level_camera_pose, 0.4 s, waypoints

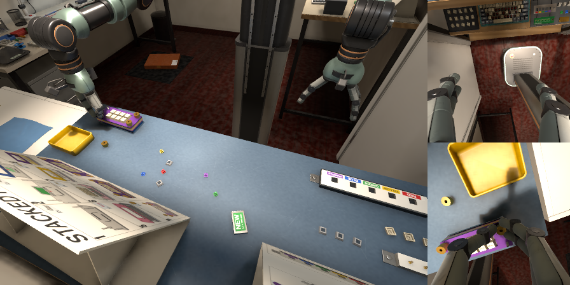R -378 424 517, 0 100 0, -76 0 65, 6, tips 0 -11 145, 12 8 146, -12 15 146. L 321 409 500, 0 100 1, -87 -1 49, 126, tips 0 75 145, 12 -74 147, -12 -74 147. Base. Camera 471, -2 75 67, 100 3 0
R405606379500600500424500565006t500500500i500500500m500500500 L580602375500600501413499549126t500500500i500500500m500500500 B500500500

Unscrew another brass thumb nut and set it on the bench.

R406606380500600500402500480000t500511495i500492496m500493498
